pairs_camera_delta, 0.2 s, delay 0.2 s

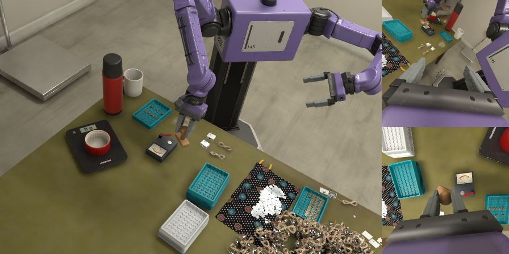R -26 15 1382, -29 83 47, -87 -44 24, 30. L 425 -128 1430, -93 14 34, 4 -89 46, 94. Camera 1168, 14 -68 -72

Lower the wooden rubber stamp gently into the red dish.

R: position x=-104 y=+0 z=-31 rotation rx=-2.2 ry=+10.4 rz=+11.5 grip=-30 | L: position x=-1 y=+0 z=+0
